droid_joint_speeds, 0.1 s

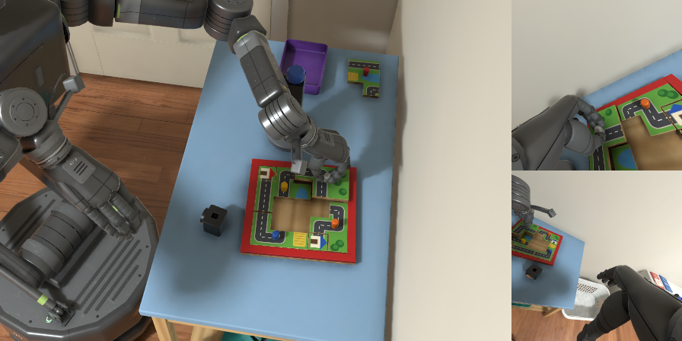R joints 124 44 -81 132 -97 96 -93, 402 -123 283, 0 0 -100, 100 0 0, 96, tips 15 -12 123, 21 106 124, 4 106 125, -13 107 122, -28 104 102. L joints 82 38 -78 83 40 -83 81, 645 262 50, 0 0 -100, -82 -57 0, 8, tips 15 -34 124, 24 -55 126, 6 -59 125, -10 -40 63, -21 -39 57. Torso joints 179. Base. Camera 868 -474 1162, -27 50 -82, 88 48 1

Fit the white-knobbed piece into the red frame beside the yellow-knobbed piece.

[0.00, 0.00, 0.00, 0.00, 0.00, 0.00, 0.00, 0.00, 0.000, 0.000, 0.000, 0.000, 0.000, 0.000, 0.000, 0.000, 0.000, 0.000, 0.000, 0.000, 0.000, 0.000, 0.000, -0.06, 0.08, 0.00, 0.16, -0.13, 0.06, 0.15, 1.00, 0.000, 0.000, 0.000, 0.000, 0.000, 0.000, 0.000, 0.000, 0.000, 0.000, 0.000, 0.000, 0.000, 0.000, 0.000, 0.000, 0.000, 0.000, 0.00]
